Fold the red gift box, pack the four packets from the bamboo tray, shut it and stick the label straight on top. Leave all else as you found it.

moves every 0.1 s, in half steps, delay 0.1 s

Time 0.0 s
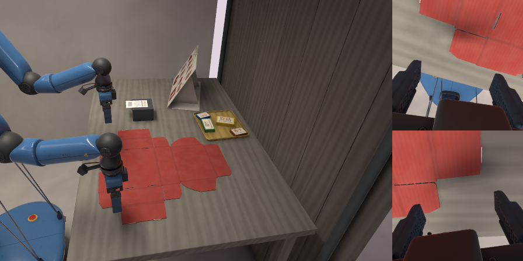C533 R446690425500600500535500406094e367642428 L413673530500600500535500406094e337639530

hold
B502498499
B506493498
B512487495
B518480493
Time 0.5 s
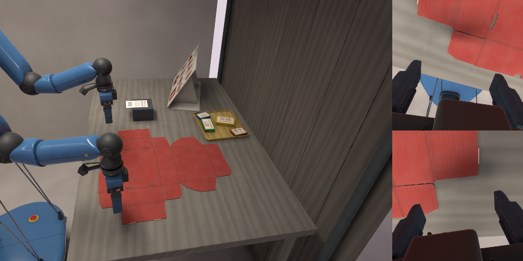C533 R447689423500600500535500406094e368642427 L415673529500600500535500406094e338639530

B524475491
B528470489
B530467488
B531465487
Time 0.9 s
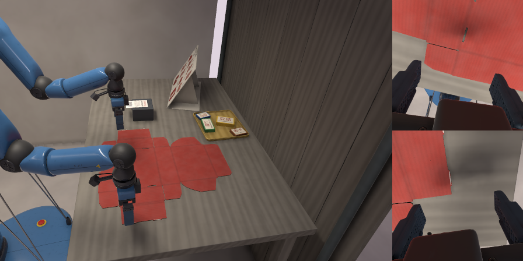C533 R461690411500600500532500405094e380643419 L431673518500600500532500405094e353639522

B532465487
B531466487
B529469489
B526472490
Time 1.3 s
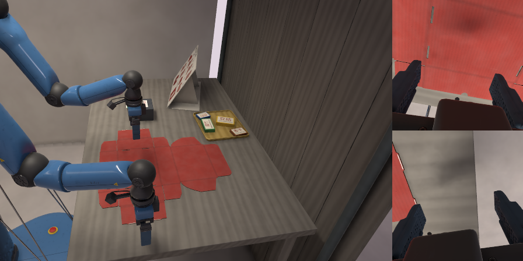C533 R475690397500600500528500404094e396642406 L449673504500600500529500404094e373639510

B522476491
B517481493
R496496502 B511488495
B505494498
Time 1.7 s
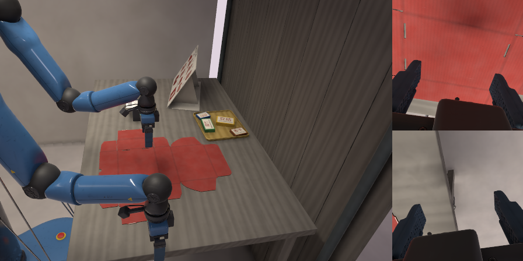C533 R486691385500600500526500403094e407642396 L463673493500600500526500403094e387639501

hold
hold
hold
hold
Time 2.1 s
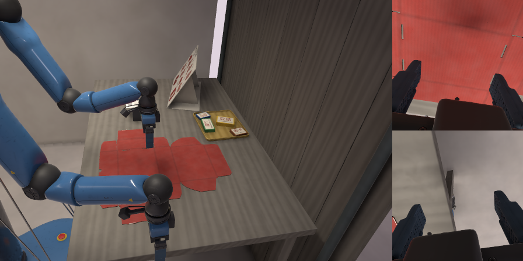C533 R487690384500600500525500403094e408642395 L464673492500600500526500403094e389639500

hold
hold
hold
hold
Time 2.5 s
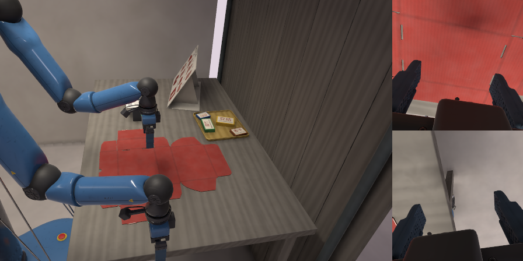C533 R487690384500600500525500403094e408642395 L465673492500600500526500403094e389639500

R482506557499500501460 L488516516500500500460
R467514611499500504460 L478534529500500500460
R460516630499500504460 L474540536500500500460
R460512630500500503460 L474538536
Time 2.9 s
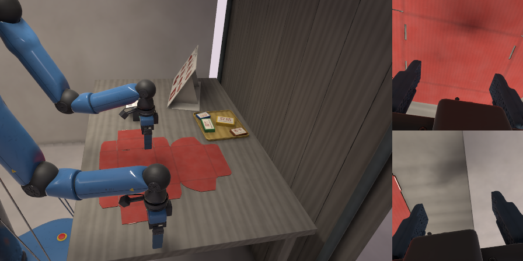C533 R483692399498600499525500403080e405644399 L462678496500600500526500403094e386640501

R459514632500500503460 L473540535
R459514629500500503460 L473538532500502500460
R456514629500502500460 L474538531500502500460
R455514627501502499468 L474540533500500500460
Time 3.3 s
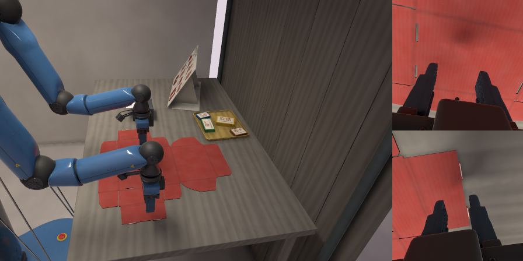C533 R474695427497600498525499403024e400646406 L456687503500600500525500403046e379644504

R455512627 L473540535500500500461
R453512629503500497500 L474538533
R453510629 L474538533
R457510619504500496500 L475534529501500499500
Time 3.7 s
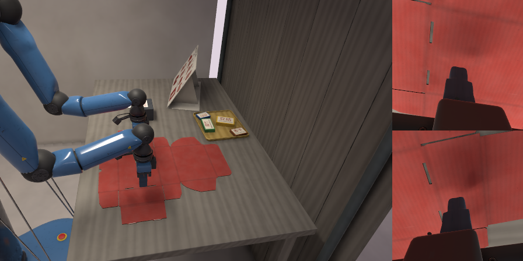C533 R464698455499600499525499403000e397646414 L450695511500600500525500403000e372646506

R473506573 L484522518
R490500526 L495506506
R500498503
hold
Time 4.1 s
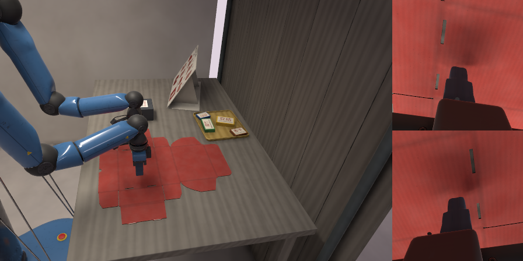C533 R459699468500600500525500403000e396645419 L447699514500600500525500403000e368647506

hold
hold
R499532501 L500530500
R500560500 L500560500
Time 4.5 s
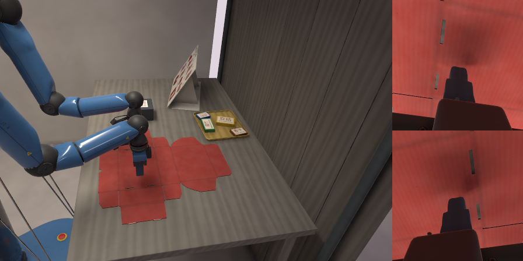C533 R459700468500600500525500403000e396645419 L448700514500600500525500403000e368647506

R500556500 L497556500
R503536497 L500536497
R504518484 L505518483
R506510467 L507508469
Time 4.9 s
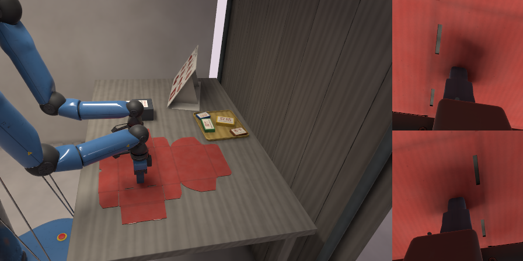C533 R460710468500600500525500403000e397645419 L448710514500600500525500403000e368647506

R510510460 L510510460
R513510457 L513510457
R511510456 L511508456
R511502456 L511502461497500500500
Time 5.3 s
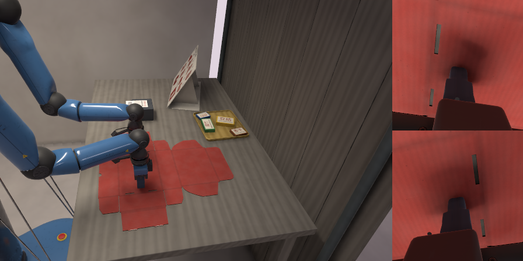C533 R462710460500600501525501403000e396646416 L450710506500600501525501403000e370647505

R518466460 L511466491
R530430462 L512428528
R551434446 L519432570
R570462426 L525462600
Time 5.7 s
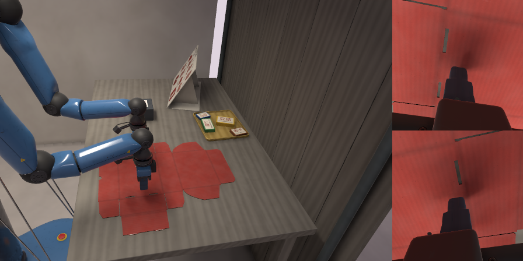C533 R467701451500600501525501403000e396646413 L453700507500600500525500403000e372646504

R581476417 L529478612
R582480415 L531480614
R582480415 L531480614
R575480420 L528480605
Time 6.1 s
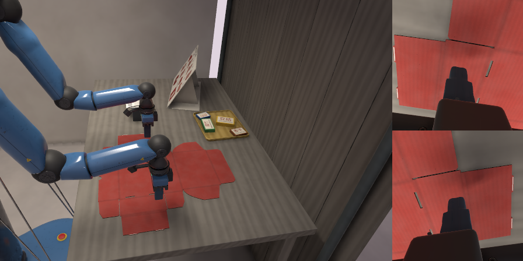C533 R484695433500600501525501403000e406643411 L459695532500600499525499403000e380643512

R546486450 L515486566
hold
hold
hold
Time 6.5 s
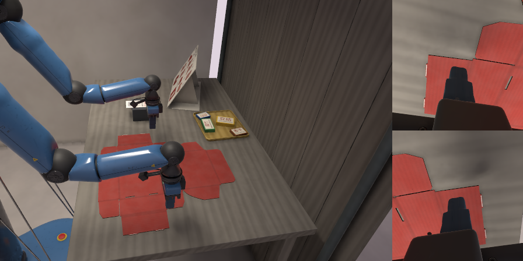C533 R493693424500600500525500403000e414640408 L462693543500600499525499403000e386639518

hold
hold
hold
L501500499
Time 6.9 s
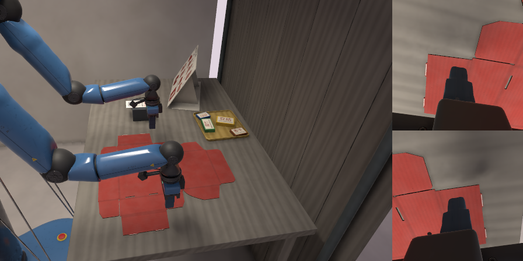C533 R492693424500600500525500403000e414640408 L462693543500600500525500403000e386639518

L501500499
hold
R499500499
hold
R509518511 L510518498
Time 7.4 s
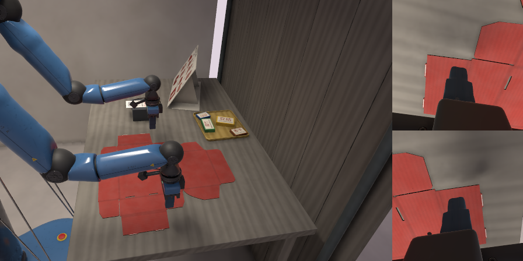C533 R492693424500600500525500403000e414640408 L462693543500600500525500403000e386639518

R522550532500498500500 L530554495
R530568544 L539572493500498500500
R525566540 L535566495
R517552529 L523550496
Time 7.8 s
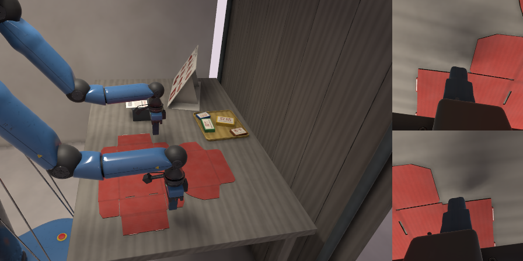C533 R496702430500600500526500403000e419637411 L467702542500600499525500403000e391636519

R506534514 L508534497
R499518504 L500518497
hold
L497504497
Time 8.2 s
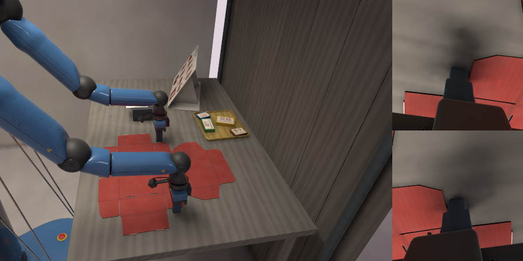C533 R499710434500600500526500403000e423633413 L470710542500600500526500403000e396633519

hold
hold
R495504511 L501504487
R492504520 L505504477
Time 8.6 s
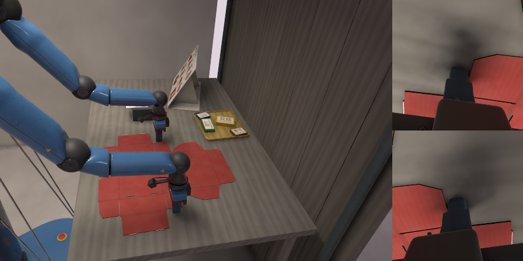C533 R498710434500600500526500403000e423634413 L470710541500600500526500403000e395633519

R494500519 L505498480
R496492513 L504492487
R496480516 L504480484
R494468519 L504468481
